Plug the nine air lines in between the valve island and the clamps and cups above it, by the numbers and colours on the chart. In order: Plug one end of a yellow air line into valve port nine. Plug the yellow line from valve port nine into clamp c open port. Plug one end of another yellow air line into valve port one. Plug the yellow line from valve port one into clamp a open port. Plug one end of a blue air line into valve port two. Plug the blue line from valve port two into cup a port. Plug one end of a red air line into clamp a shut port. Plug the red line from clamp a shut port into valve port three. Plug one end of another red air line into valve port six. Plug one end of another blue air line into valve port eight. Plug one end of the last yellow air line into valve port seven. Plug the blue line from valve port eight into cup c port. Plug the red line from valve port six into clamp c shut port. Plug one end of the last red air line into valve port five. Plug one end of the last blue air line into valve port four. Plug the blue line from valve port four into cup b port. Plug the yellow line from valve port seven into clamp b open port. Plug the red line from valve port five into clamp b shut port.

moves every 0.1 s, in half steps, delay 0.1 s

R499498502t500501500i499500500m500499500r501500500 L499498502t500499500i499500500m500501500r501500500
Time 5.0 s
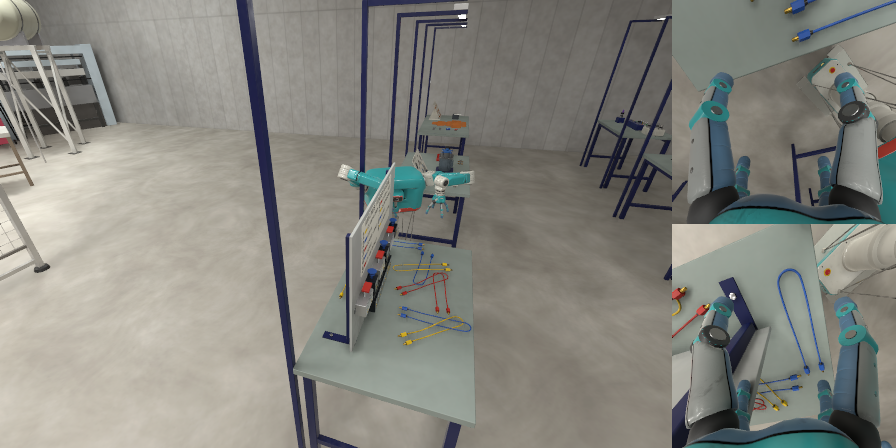C529 R575757732500600501599500515126t500427623i572500623m500572623r428500623e512690764 L663753743500600500401500485126t500573623i573500623m500427623r427500623e720710786

R494496504t500509500i491500500m500491500r509500500 L495496504t500491500i491500500m500509500r509500500
R484494505500498500500t500512500i488500500m500488500r512500500 L490496506t500488500i488500500m500512500r512500500
R466492505498494499500t500511500i489500500m500489500r511500500 L480496512t500489500i489500500m500511500r511500500
R449492507498492499500t500508499i490500499m500490499r510500499 L470496518t500492500i489500500m500511500r511500500
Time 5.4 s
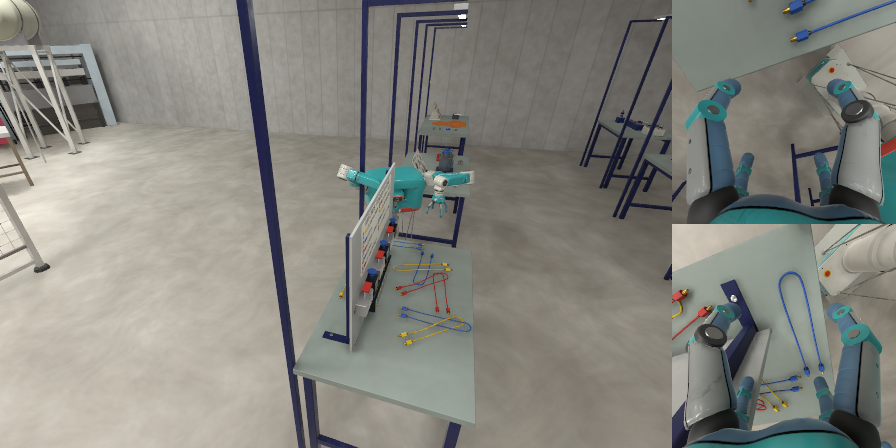C529 R573757732500600501599500516112t500437624i563500624m500563624r437500624e510690765 L661753743500600501401500485113t500563623i563500624m500437624r437500624e719710786

R436492510498490499500t500506500i489500500m500489500r511500500 L461496523t500494500i489500500m500511500r511500500
R428490508498490499500t500505500i489500500m500489500r511500500 L459496524t500495500i489500500m500511500r511500500
R419488505498492499500t500505500i488500500m500488500r512500500 L459496524t500495500i489500500m500511500r511500500
R410488505498496499500t500507500i489500500m500489500r511500500 L459496524t500494500i489500500m500511500r511500500
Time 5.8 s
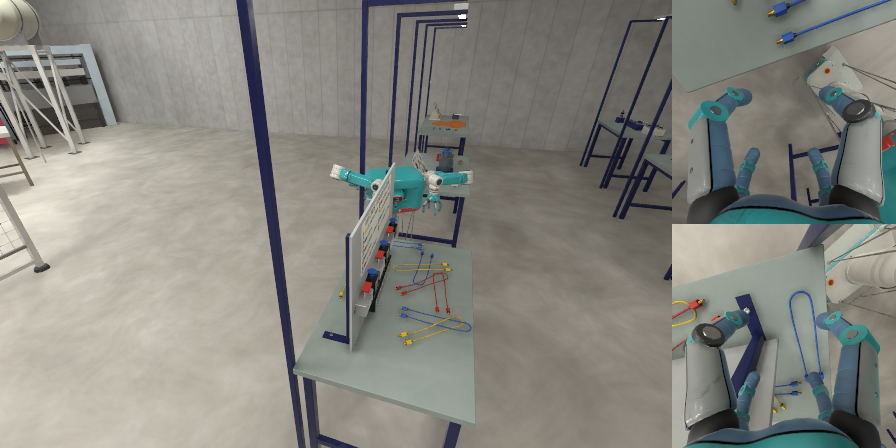C529 R556755734501600499597499523090t500446623i549500623m500549623r451500623e495693773 L652753749500600501401501485090t500554624i549500623m500451623r451500623e715709783

R402490503t500508500i489500500m500489500r511500500 L459496524t500492500i489500500m500511500r511500500
R396490501497500496500t500508500i488500500m500488500r512500500 L459496524t500491500i488500500m500512500r512500500
R396488505497506496500t500508500i488500500m500488500r512500500 L459496524t500491500i488500500m500512500r512500500
R393488512497512496500t500509500i489500500m500489500r511500500 L459496524t500492500i489500500m500511500r511500500
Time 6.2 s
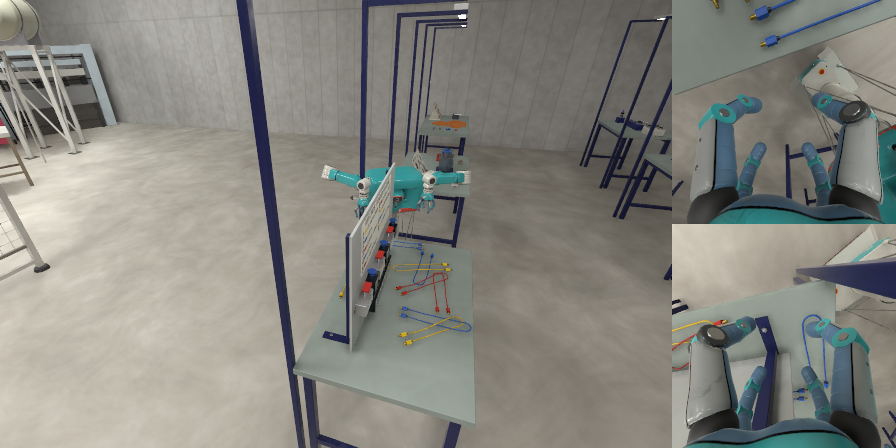C529 R535753734504600498597497523067t500455623i536500624m500536624r464500624e480698785 L643753753501600501401501485068t500545624i536500624m500464624r464500624e710708781

R391488525497524496500t500512500i494500500m500494500r506500500 L459494524t500489500i494500500m500506500r506500500
R387490536497536496500t500512500i496500500m500496500r504500500 L459496524499500502500t500488500i495500500m500505500r505500500
R388488543497542496500t500501499i496500499m500496499r504500499 L459496524t500498499i496500499m500504499r504500499
R390488547496542498500t500509497i484500494m500484494r516500494 L461496523t500490497i483500494m500517494r517500494
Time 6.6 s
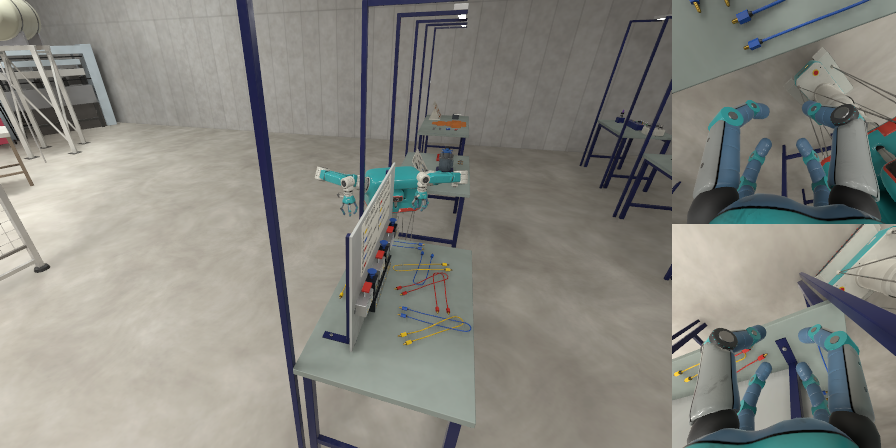C529 R514752739506600495600494503049t500467623i529500623m500529623r471500623e471704798 L636753757500600500401500485050t500533624i530500624m500470624r470500624e706707779

R410492539496534498500t500504500i499500500m500499500r501500500 L470496518t500495500i499500500m500501500r501500500
R439494527498524499500t500509498i490500497m500490497r510500497 L479496514t500490498i490500497m500510497r510500497
R468494515500514500500t500515495i483500492m500483492r517500492 L489498508t500500501i508500502m500492502r492500502
R488496505t500500501i506500502m500506502r494500502
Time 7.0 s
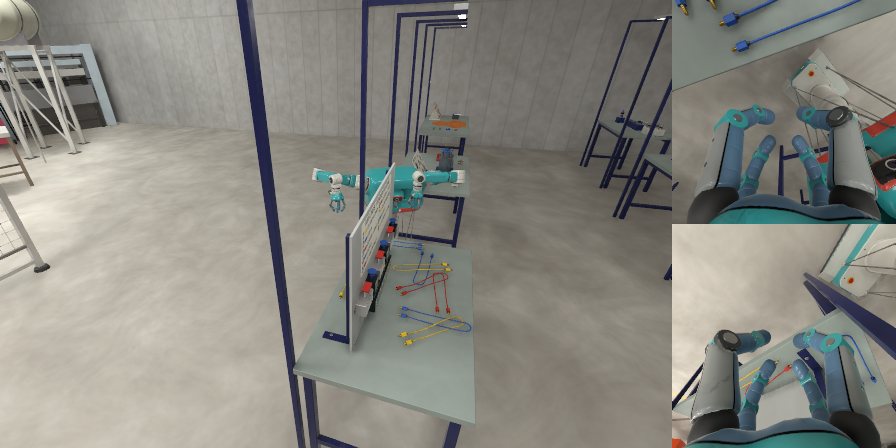C529 R497750747506599491598493481034t500473622i521500621m500521621r479500621e464712814 L630752761500600500401500485034t500526622i521500621m500479621r479500621e701706777

R497498501
hold
hold
Ri503500500m500503500r497500500
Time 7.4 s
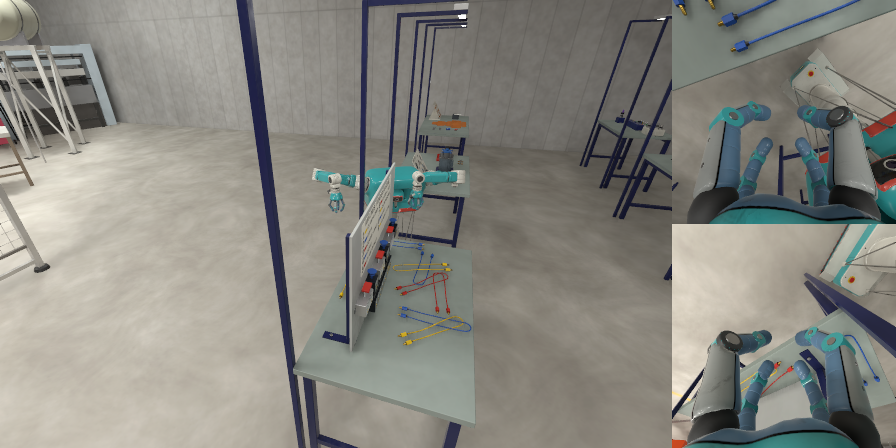C529 R497750747506599492598493480041t500472623i527500623m500527623r473500623e463712815 L630752761500600500401500485043t500529623i528500623m500472623r472500623e700706777

Rt500499500
R501494503 L499496502
L499494502
hold
hold
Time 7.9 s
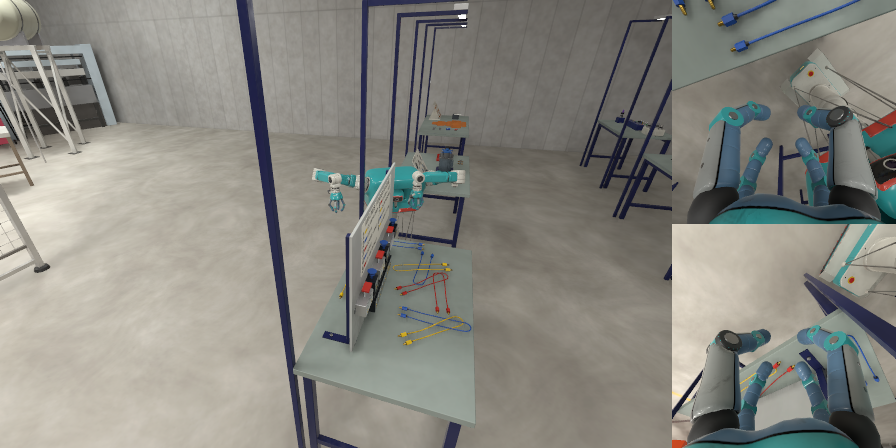C529 R497750747506599492598493480043t500471623i528500623m500528623r472500623e463712815 L630752761500600500401500485044t500529623i528500623m500472623r472500623e700705777

hold
B496500500
B487500500
B475500500
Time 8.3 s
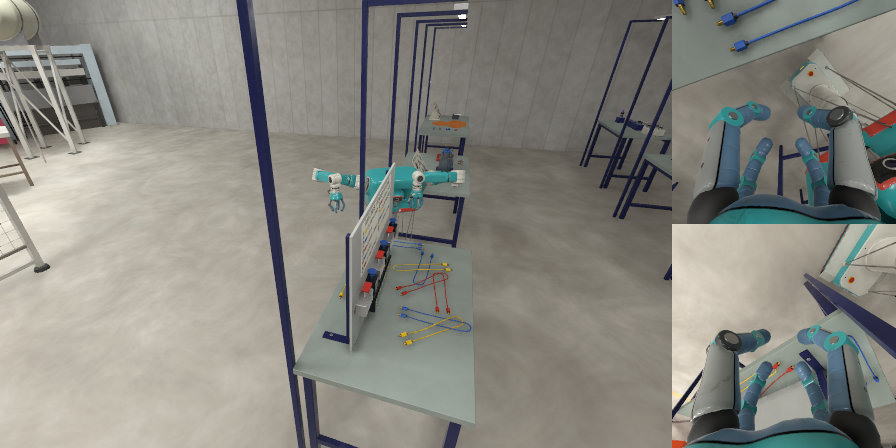C529 R497750748506600492598493480043t500471623i528500623m500528623r472500623e463712816 L630752762500600500401500485044t500529623i528500623m500472623r472500623e700705778

B463500500
B453500500
B445500500
B439500500
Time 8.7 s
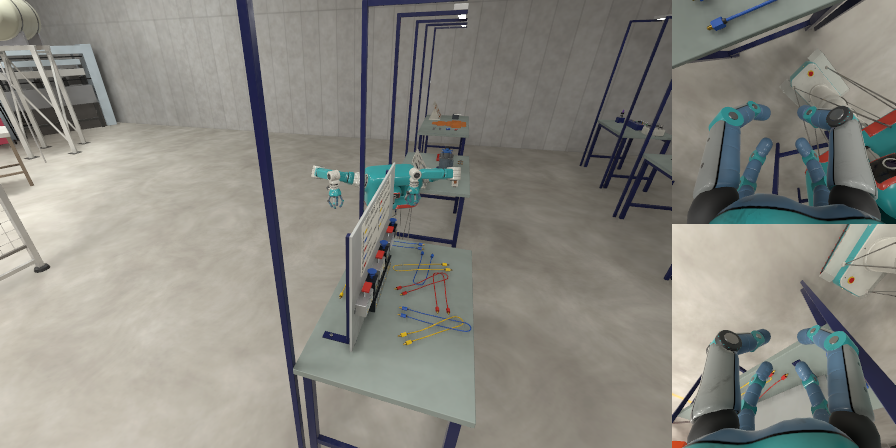C529 R494750765506600492598493480043t500471623i528500623m500528623r472500623e461712831 L627752779500600500401500485044t500529623i528500623m500472623r472500623e698705793

B436500500
B436500500
R499498502 B439500500
B445500500
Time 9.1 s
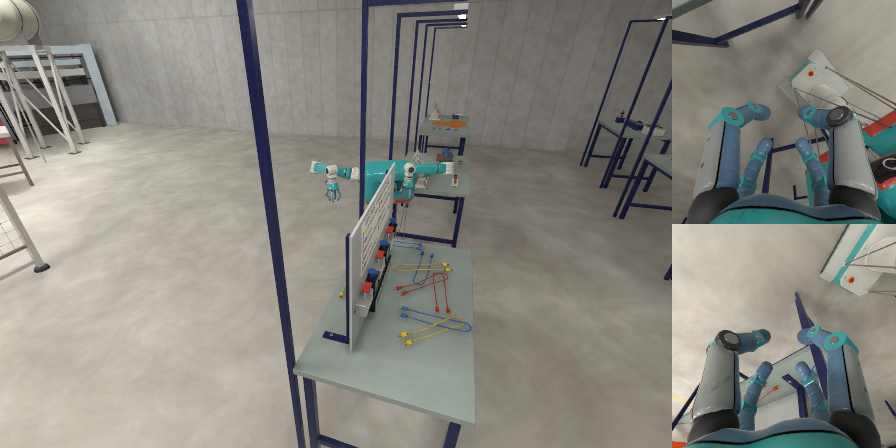C529 R490750792506599492598493480043t500471623i528500623m500528623r472500623e457712857 L623752806500600500401500485044t500529623i528500623m500472623r472500623e694705819

B452500500
B463500500
B476500500
B488500500
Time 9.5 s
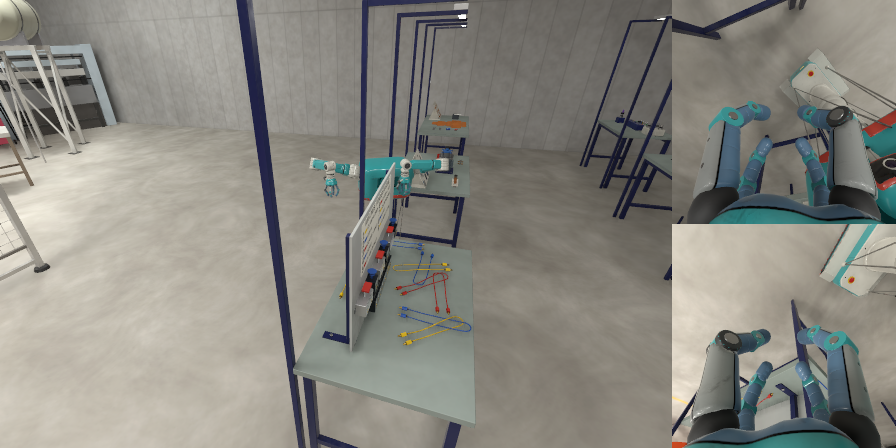C529 R487750811506599491598493480043t500471623i528500623m500528623r472500623e454712877 L620752825500600500401500485044t500529623i528500623m500472623r472500623e691705839

B497500497
B500500491
B500500483
B501500476
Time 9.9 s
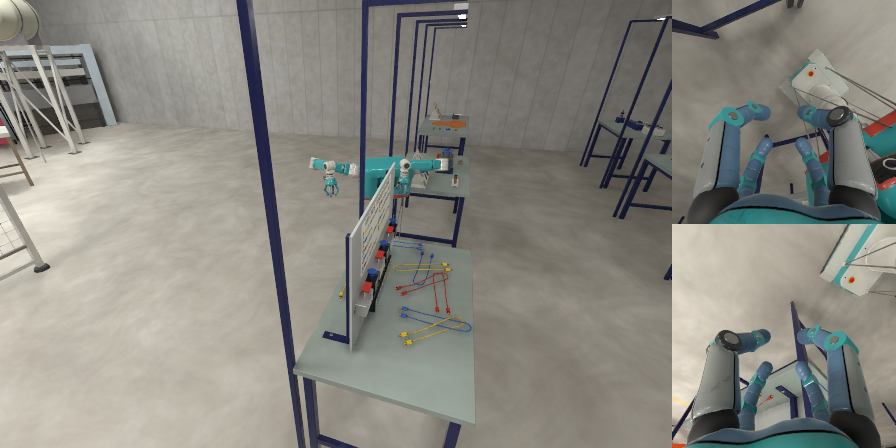C529 R486750813505600492597493479043t500471623i528500623m500528623r472500623e453712881 L619752825500600500401500486044t500529623i528500623m500472623r472500623e690705841

R497496505 B501499469
B501498463
R499498502500502500500 B501497457
L499498502 B501496453
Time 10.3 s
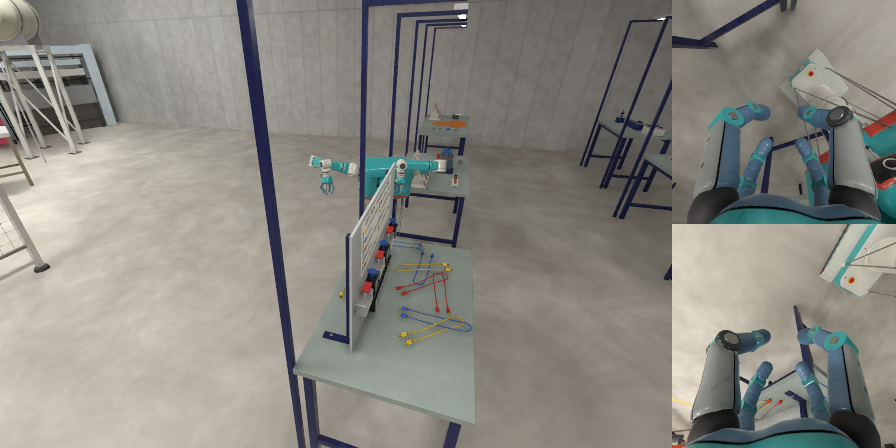C529 R477750824505599491595493470043t500471623i528500623m500528623r472500623e452713893 L611752824500600500400500496044t500529623i528500623m500472623r472500623e684705833

B500494448
B500493443
R499498502 B500491437
L497498501 B500489434
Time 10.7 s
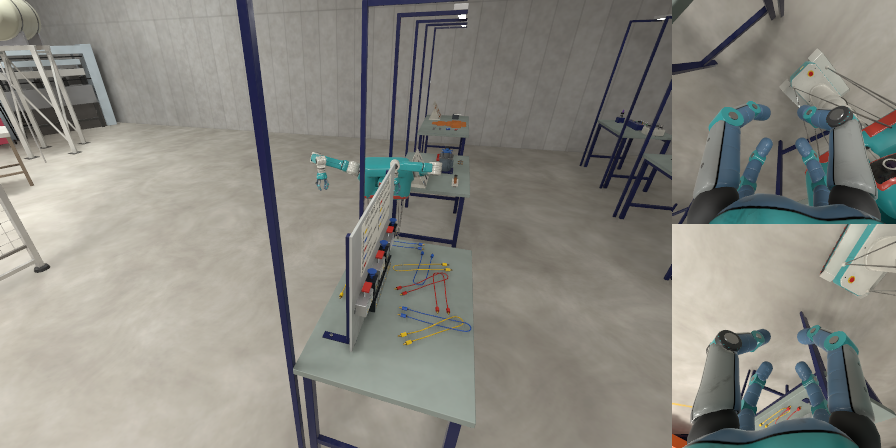C529 R466750844503599490588493454043t500471623i528500623m500528623r472500623e452713915 L598752822500600500401500512044t500529623i528500623m500472623r472500623e672705820

B500487431
B499485430
B498482430
B498480425
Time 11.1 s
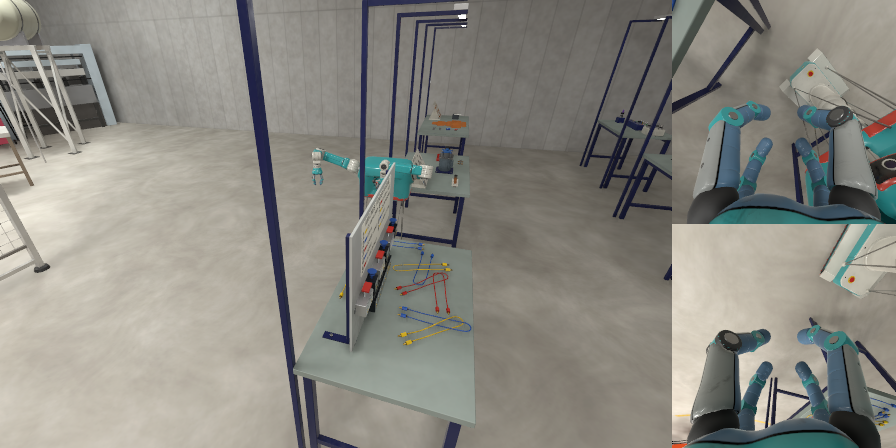C529 R455750875501599490575493434044t500471623i528500623m500528623r472500623e460713951 L578752822500600500407500535044t500529623i528500623m500472623r472500623e647705801

B498477419
L497498501 B498475419
R499498502 B499472417
B500469414
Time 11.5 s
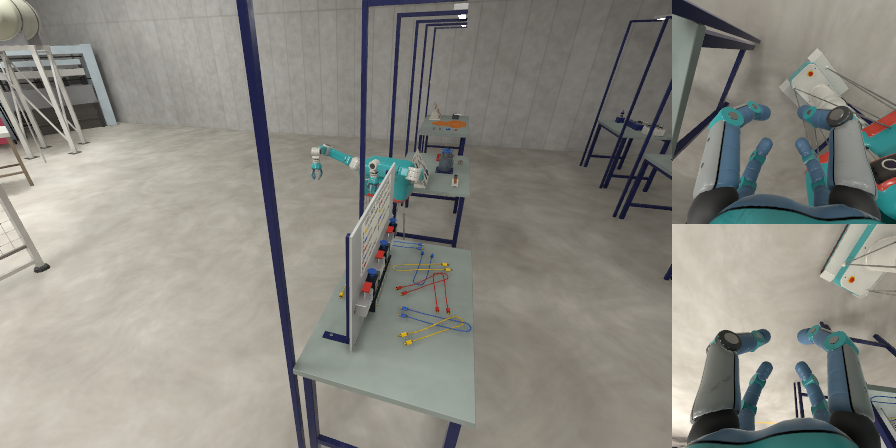C529 R453750910498599490557493418044t500471623i528500623m500528623r472500623e476713982 L559752828500600500418500557044t500529623i528500623m500472623r472500623e621705791

B502467416
B504464418
L500498500500502500500 B506462423
B507459436
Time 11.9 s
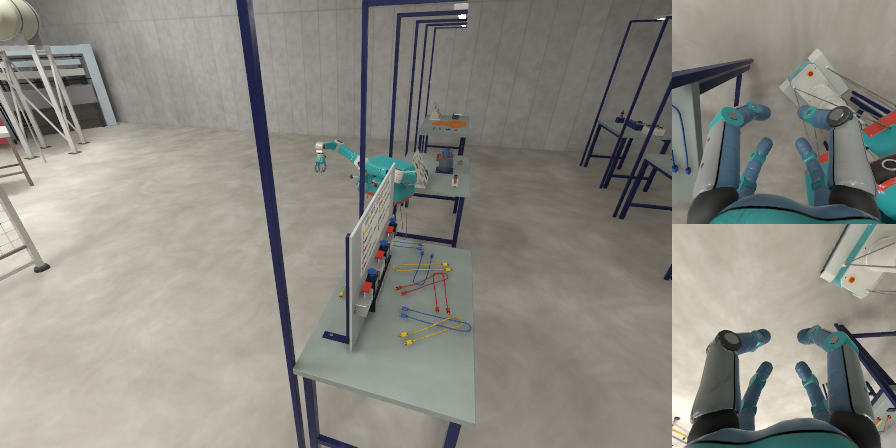C529 R459750944496599491534493406044t500471623i528500623m500528623r472500623e496713999 L542752839500600500435500576044t500529623i528500623m500472623r472500623e597705788

L501498498500500500500 B507457443
B506455445
R500498500 B505453450
B505451454
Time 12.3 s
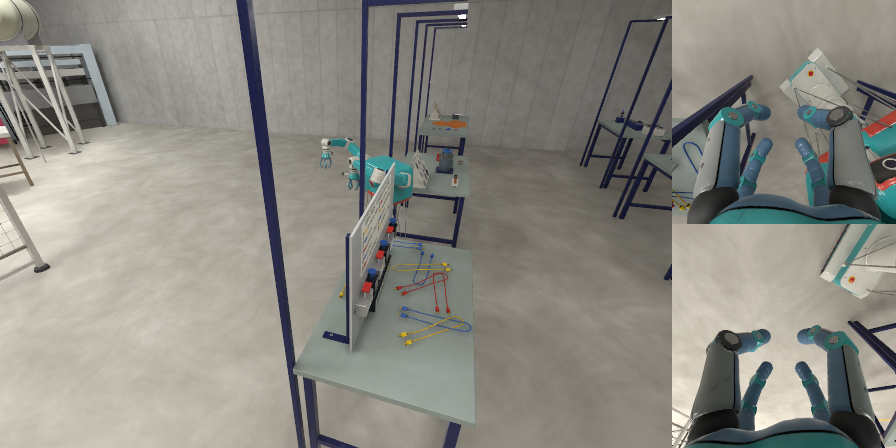C529 R470750971494599492513493401044t500471623i528500623m500528623r472500623e521713999 L527752850500600500454500589044t500529623i528500623m500472623r472500623e568705788

L500498500 B504449458
R498498499 B504447463
B504445469
B503444474
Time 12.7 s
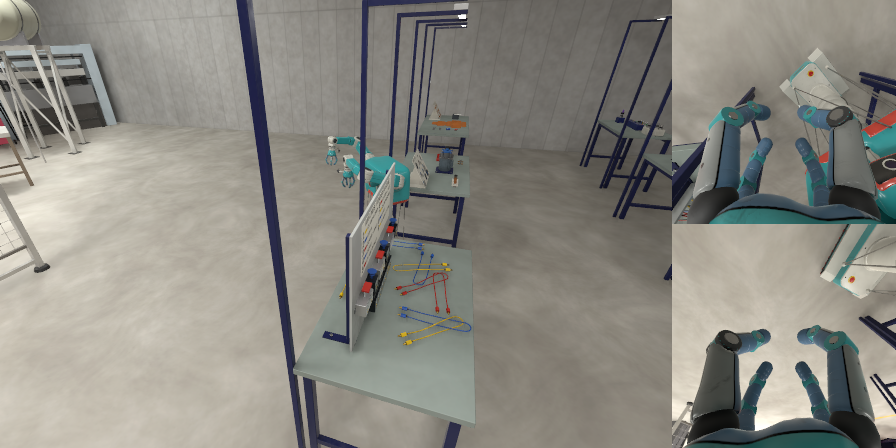C529 R482750991492599493495493400044t500471623i528500623m500528623r472500623e542713999 L517752861500600500470500595044t500529623i528500623m500472623r472500623e545706793

B502442479
B501440486
B500439494
R499496497 B500439494
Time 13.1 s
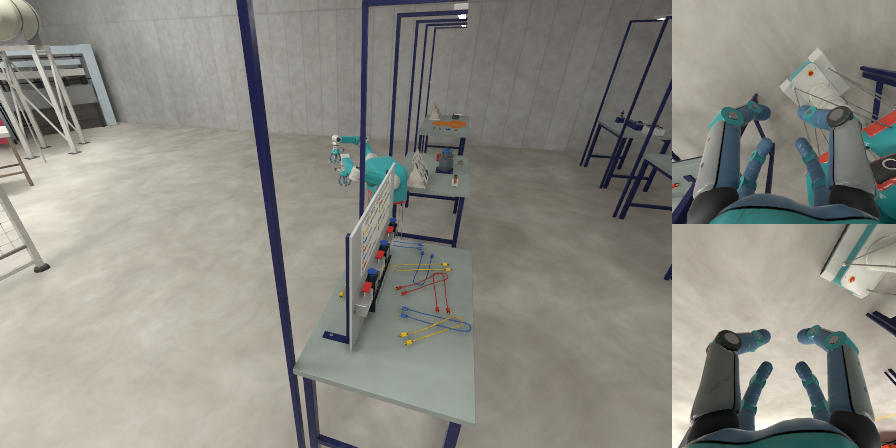C529 R489750999492599494485493401044t500471623i528500623m500528623r472500623e556713999 L511752868500600500479500598044t500529623i528500623m500472623r472500623e532706798

R503496499 B499439491
B499437502
R499498497500498500500
hold
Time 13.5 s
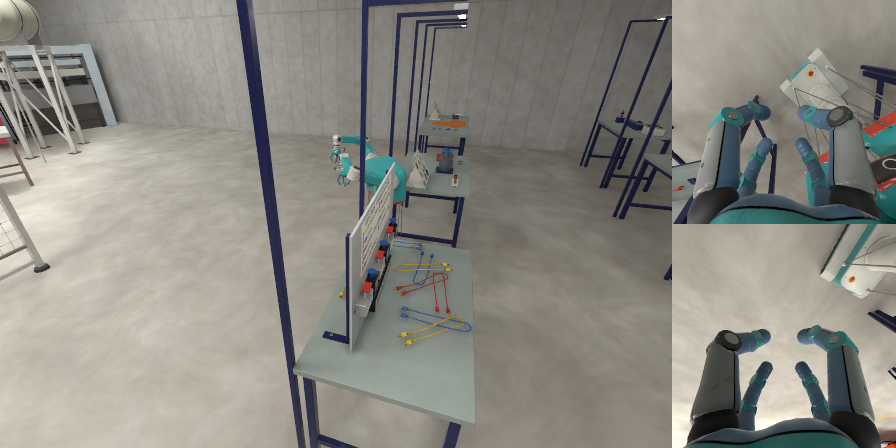C529 R490750999492599494483493402044t500471623i528500623m500528623r472500623e559713999 L510752869500600500482500598044t500529623i528500623m500472623r472500623e528705800

L506496501
R503498504
hold
hold
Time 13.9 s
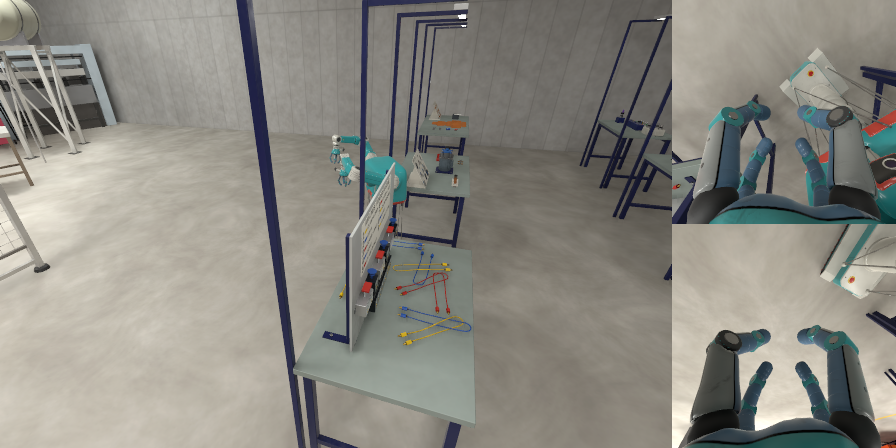C529 R490750999492599494484493401044t500471623i528500623m500528623r472500623e556712999 L511752869500600500481500598044t500529623i528500623m500472623r472500623e530705799

hold
hold
hold
B500500500
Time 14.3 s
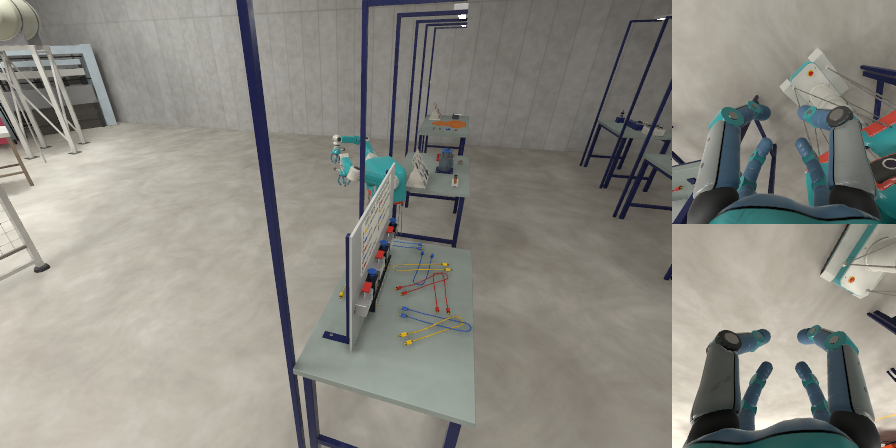C529 R490750999492599494484493402044t500471623i528500623m500528623r472500623e558713999 L510752869500600500481500598044t500529623i528500623m500472623r472500623e528705800

B502501494
B507501491
B510501491
B516500505
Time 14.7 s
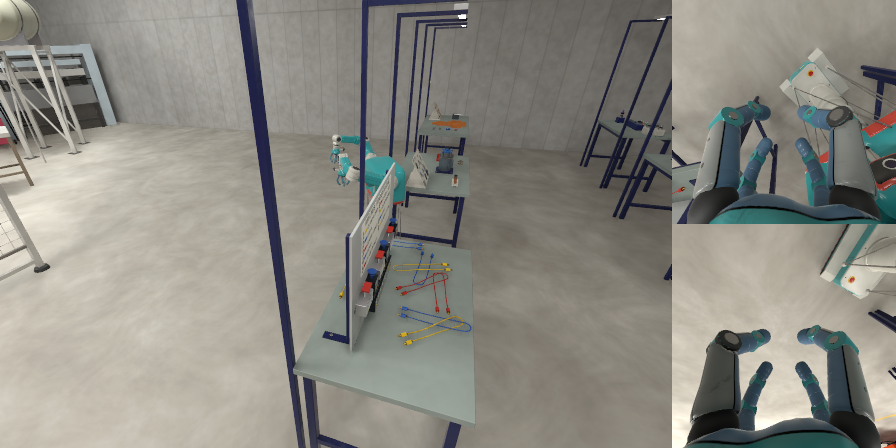C529 R490750999492599494482493402044t500471623i528500623m500528623r472500623e558713999 L507752870500600500483500599044t500529623i528500623m500472623r472500623e526706800

B522500508
B529500509
B535500510
B541501510
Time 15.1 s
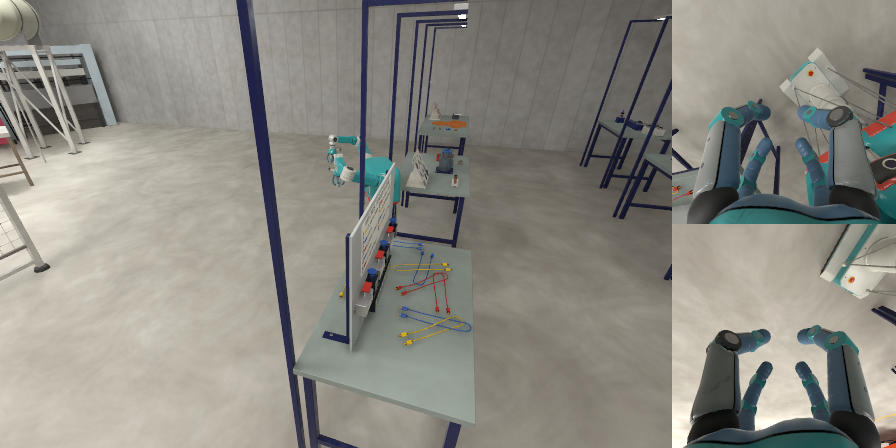C529 R480750999492599494482493402044t500471623i528500623m500528623r472500623e549713999 L497752868500600500483500599044t500529623i528500623m500472623r472500623e516705798

B547501511
B552501511
B556502512
B560503512
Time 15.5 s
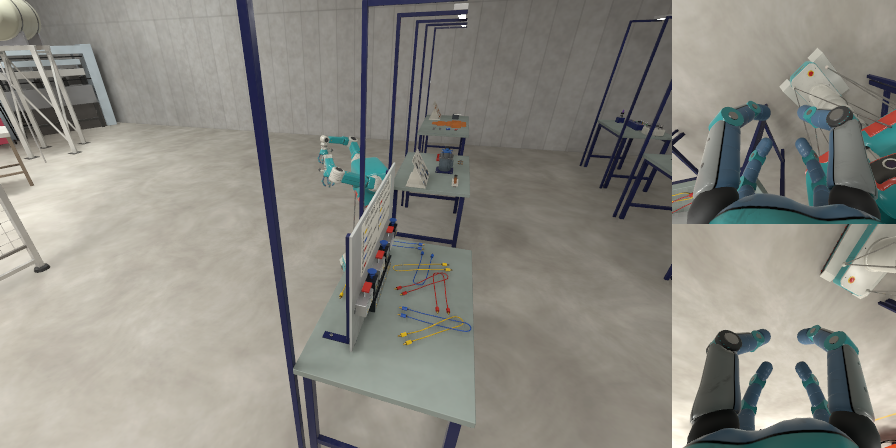C529 R455750997492599494482493402044t500471623i528500623m500528623r472500623e523713999 L473752864500600500483500599044t500529623i528500623m500472623r472500623e491705794

B564503510
B567503507
B569504505
B571504502
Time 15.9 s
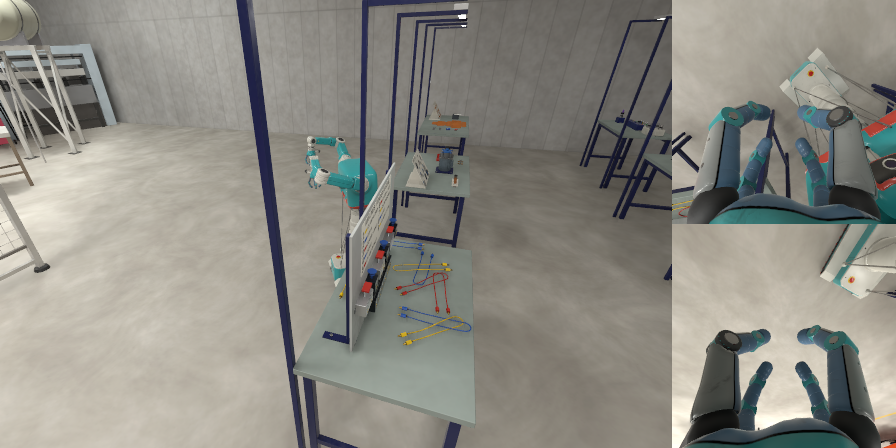C529 R429750990492599494484493401044t500471623i528500623m500528623r472500623e500713999 L449752858500600500481500598044t500529623i528500623m500472623r472500623e471705789

B573504498
B575503496
B575503495
B575503494
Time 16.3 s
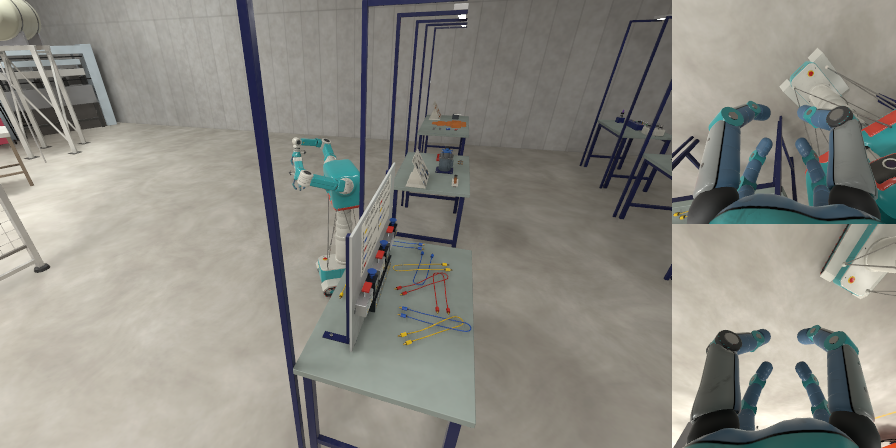C529 R396750982492599494486493401044t500471623i528500623m500528623r472500623e467713999 L419752850500600500480500598044t500529623i528500623m500472623r472500623e443705781

B573503494
B573502493
B570502492
B568501491
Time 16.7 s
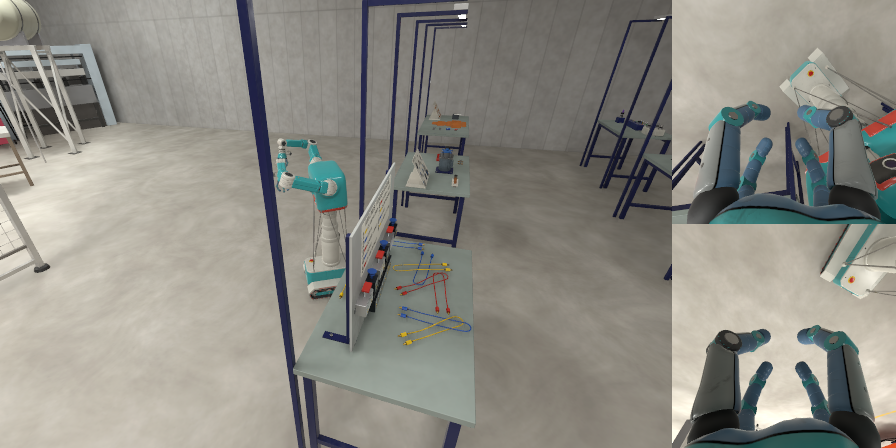C529 R364750974492599494487493401044t500471623i528500623m500528623r472500623e435713999 L388752843500600500479500598044t500529623i528500623m500472623r472500623e412705774

B566501490
B562500490
B558500491
B555500491
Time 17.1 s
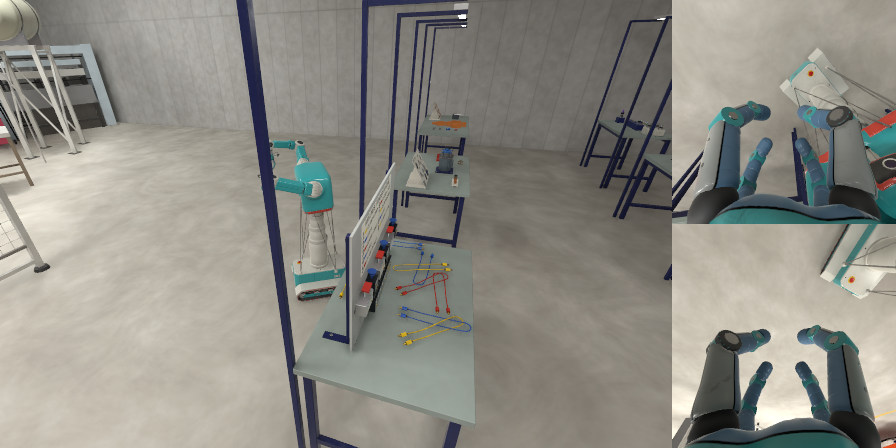C529 R337750968492599494487493401044t500471623i528500623m500528623r472500623e407713999 L361752836500600500478500598044t500529623i528500623m500472623r472500623e385705768

B550499491
B545499492
B539499492
B534499493
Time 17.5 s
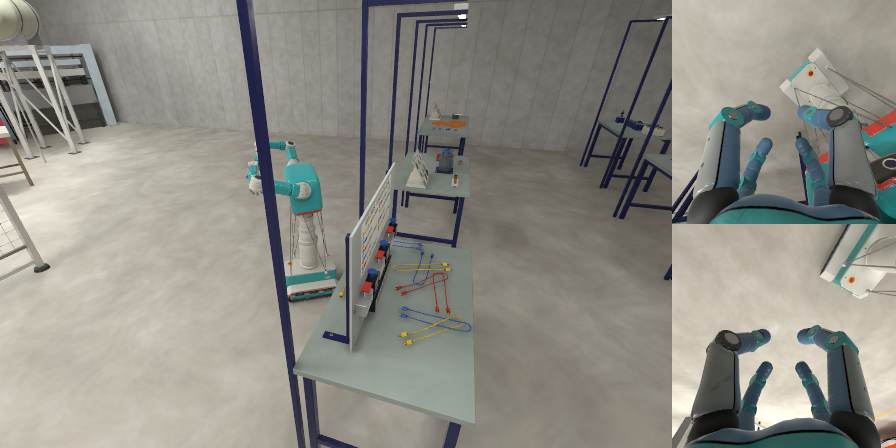C529 R317750963492599494487493401044t500471623i528500623m500528623r472500623e386713999 L341752832500600500479500598044t500529623i528500623m500472623r472500623e364705763

B528499493
B522498494
B516498495
B509498497
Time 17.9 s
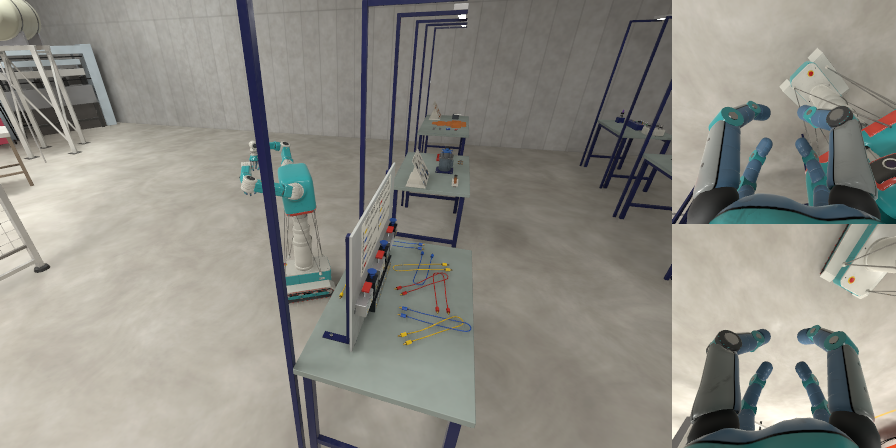C529 R307750962492600494486493401044t500471623i528500623m500528623r472500623e375713999 L330752830500600500479500598044t500529623i528500623m500472623r472500623e351705760

hold
hold
hold
hold
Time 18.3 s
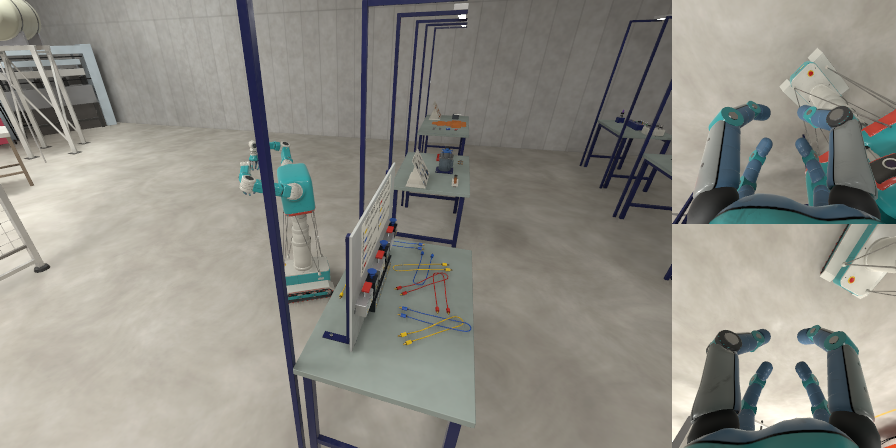C529 R307750962492599494486493401044t500471623i528500623m500528623r472500623e373713999 L329752830500600500480500598044t500529623i528500623m500472623r472500623e348705760

hold
hold
B500500500
R502492501 L502492501
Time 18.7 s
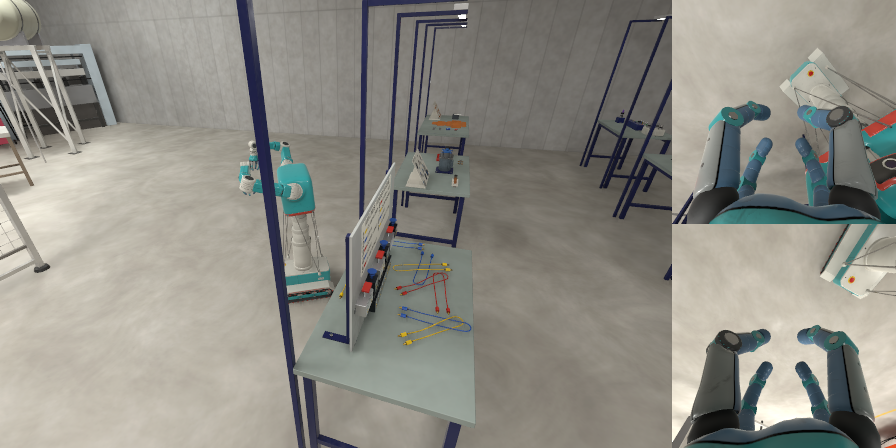C529 R306750962492599494486493401044t500471623i528500623m500528623r472500623e373713998 L328752830500600500480500598044t500529623i528500623m500472623r472500623e348705760

R502480501e505476498 L502482501e497494501
R503466499e505456498 L503466499e497484501
R503456499e505446498 L503454499e499472502
R501446498e504446497 L500446500e501466503
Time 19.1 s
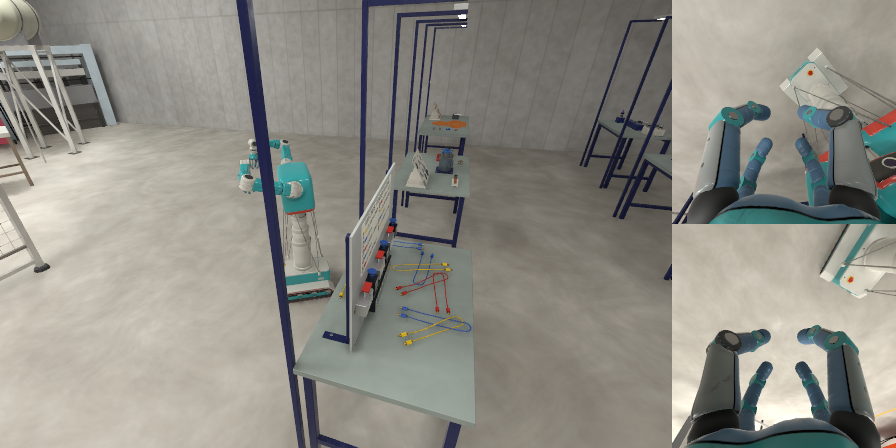C529 R307745962492599494486493401044t500471623i528500623m500528623r472500623e374708998 L329747830500600500480500598044t500529623i528500623m500472623r472500623e348704760

R500448500e501450498 L500448500e501464503
R502450501e503452499 L502450501e502464501
R502454501e503454499 L502454501e502464501
R502458501e503456499 L502458501e502466501
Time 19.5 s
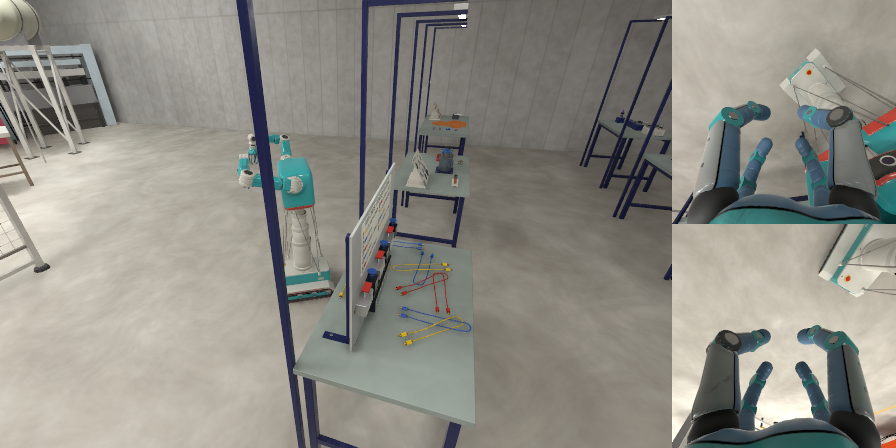C529 R307734962492599494486493401044t500471623i528500623m500528623r472500623e374697998 L328736830500600500480500598044t500529623i528500623m500472623r472500623e348696761

R500458500e503458499 L502460501e502466501
R500462500e502460501 L503462499e500468500
R502458501e502458501 L503458499e500466500
R503454499e503454499 L500454500e499464502
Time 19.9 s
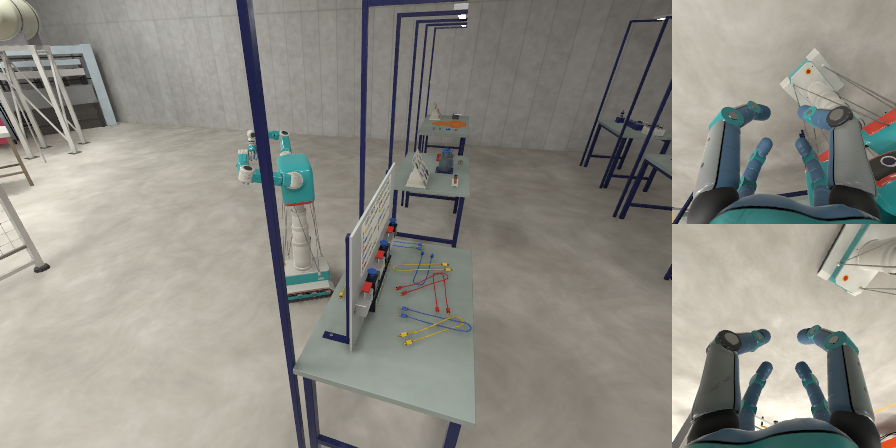C529 R306726962492599494486493401044t500471623i528500623m500528623r472500623e374688998 L329728830500600500480500598044t500529623i528500623m500472623r472500623e349688761

R503456499e501454498 L500456500e499464502
R500462500e501456498 L500462500e500468500
R500470500e503458499 L500470500e498472499
R502484501e503472499 L502484501e498488499
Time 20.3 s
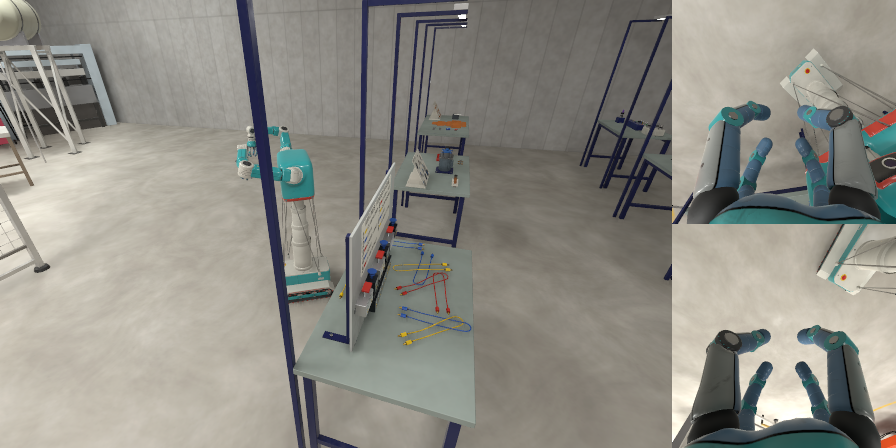C529 R306717962492599494486493401044t500471623i528500623m500528623r472500623e374678997 L328720830500600500480500598044t500529623i528500623m500472623r472500623e349681761

hold
hold
hold
hold
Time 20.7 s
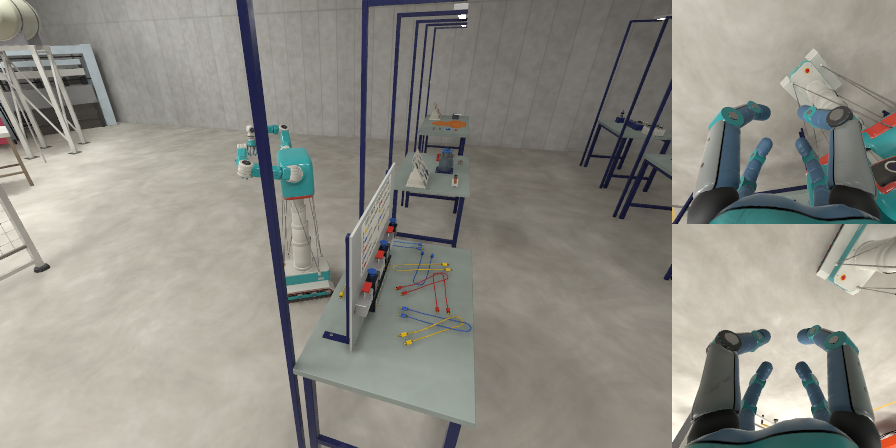C529 R306717962492599494486493401044t500471623i528500623m500528623r472500623e375674997 L328719830500600500480500598044t500529623i528500623m500472623r472500623e348679761

hold
hold
L505500503502500496500
L512502508506502492500
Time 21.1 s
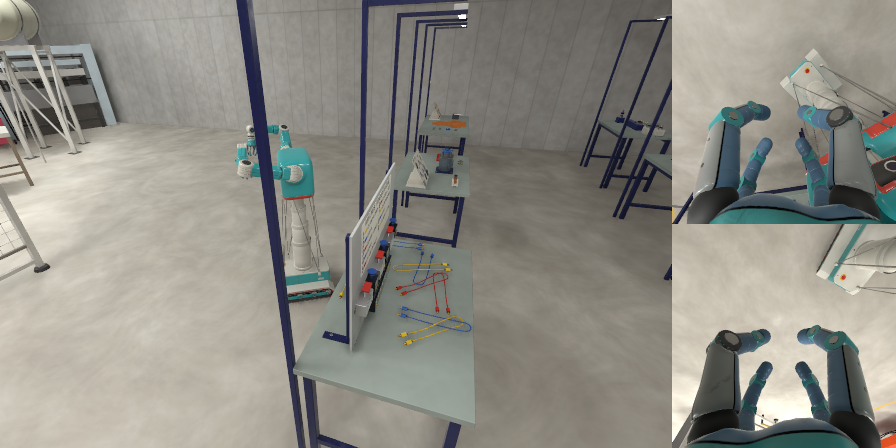C529 R306716962492599494486493401044t500471623i528500623m500528623r472500623e375674997 L328719830500600500480500598044t500529623i528500623m500472623r472500623e348679761

L520504515510502489500
L527506518514502485500e498514495
L533508524517504480500e499514493
L538506526522504475500e498524490
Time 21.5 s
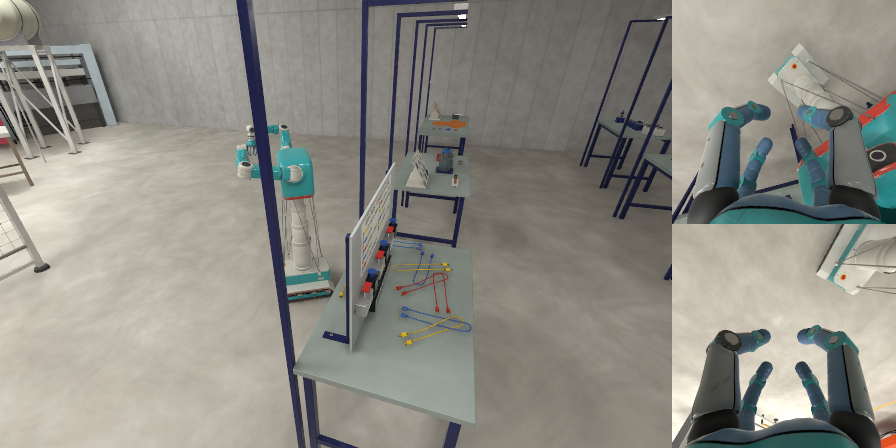C529 R306716962492599494486493401044t500471623i528500623m500528623r472500623e375674997 L333720833510599509481493598044t500529623i528500623m500472623r472500623e348682761

L544504532526502471500e497528492
L549498536529502465500e497530492
L554490539534502461500e497536492
L556480540537500458500e498540490
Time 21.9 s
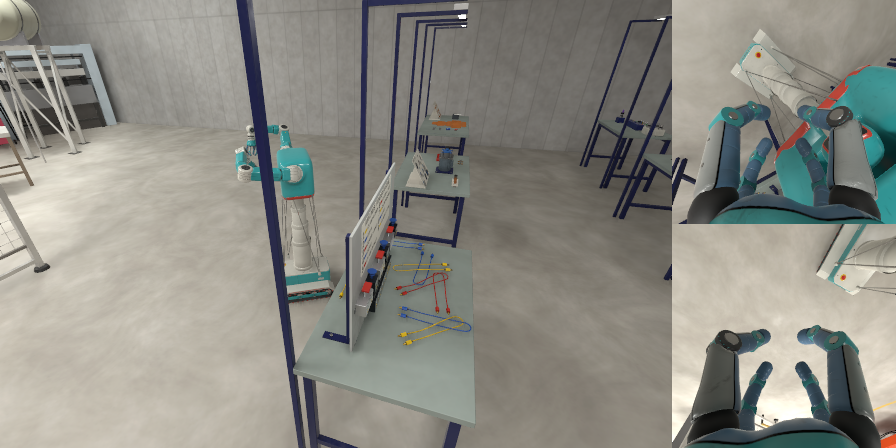C529 R306716962492599494486493401044t500471623i528500623m500528623r472500623e375674997 L345720842537588530479476595044t500529623i529500623m500472623r471500623e347689759

L556472540539496455500e501546485
L553460541542494450500e500550487
L546446537545492444500e504556484
Re500502500 L534434534546490441500e507556486
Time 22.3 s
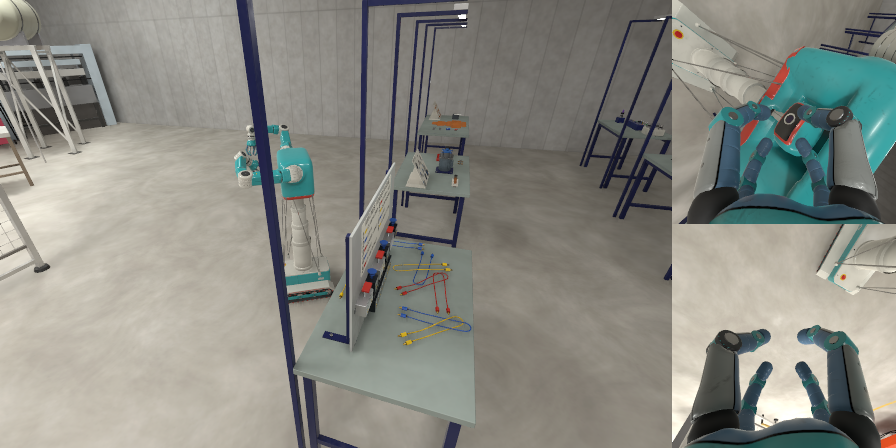C529 R306716962492599494486493401044t500471623i528500623m500528623r472500623e375675997 L357712851562557554463460584044t500529623i529500623m500472623r471500623e348699756

L522424527545486438500e507556486
L508414520545482435500e511560488
L491414509543480430500e515564483
L470412501540478426500e518566487
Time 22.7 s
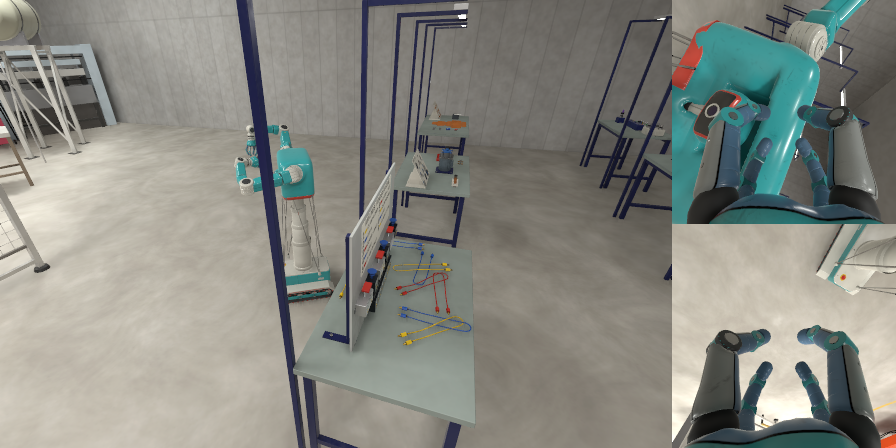C529 R306716962492599494486493401044t500471623i528500623m500528623r472500623e375674997 L358693856569502573434461564044t500529623i529500623m500471623r471500623e350711753

L448420491536476422500e521566486
L426430487531474414500e523560487
L403450488518474404500e523552487
L390476500499478394500e517532489
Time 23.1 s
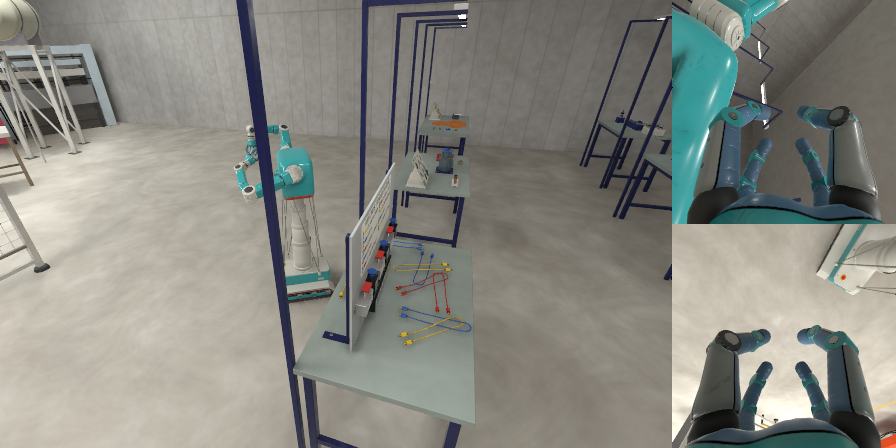C529 R306716962492599494486493401044t500471623i528500623m500528623r472500623e375674997 L345678854544456578411493546044t500529623i529500623m500471623r471500623e353721751

L388504517482484392500
L398530528471490391500
L407552531468492391500
L419570526468490391500
